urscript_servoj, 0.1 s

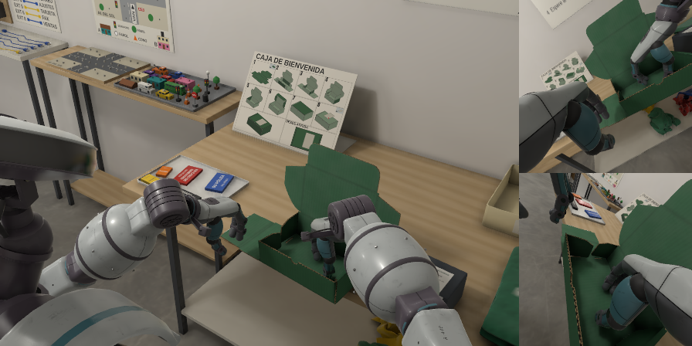R joints 101 45 -76 99 69 -54 8, 792 -104 23, 1 -1 -100, 70 71 0, 48, tips 21 24 153, 30 92 154, 6 92 154. L joints 59 27 -31 131 11 -96 41, 672 98 75, 21 -3 -98, -98 1 -21, 36, tips 21 -30 153, 29 -86 155, 6 -87 155. Torso joints 367. Base. Camera -97 -578 898, 68 51 -52, 60 -80 -1
servoj([1.7587, 0.7850, -1.3276, 1.7272, 1.2127, -0.9497, 0.1413]) # right
rq_move(153) # right
set_thumb([0.021, 0.024, 0.153]) # right
set_index([0.030, 0.092, 0.154]) # right
set_middle([0.006, 0.092, 0.154]) # right
servoj([1.0225, 0.4637, -0.5394, 2.2807, 0.1852, -1.6774, 0.7120]) # left
rq_move(177) # left
set_thumb([0.021, -0.030, 0.153]) # left
set_index([0.029, -0.086, 0.155]) # left
set_middle([0.006, -0.087, 0.155]) # left
set_torso([0.367])
set_base([0.000, 0.000, 0.0000])

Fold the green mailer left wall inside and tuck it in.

servoj([1.7439, 0.7838, -1.3339, 1.7208, 1.1990, -0.9298, 0.1378]) # right
rq_move(157) # right
set_thumb([0.022, 0.027, 0.153]) # right
set_index([0.031, 0.093, 0.155]) # right
servoj([0.9311, 0.5469, -0.5418, 2.3017, 0.0519, -1.4215, 0.7381]) # left
rq_move(165) # left
set_thumb([0.021, -0.026, 0.153]) # left
set_index([0.029, -0.091, 0.155]) # left
set_middle([0.006, -0.091, 0.155]) # left
set_torso([0.365])
set_base([0.000, 0.000, 0.0003])
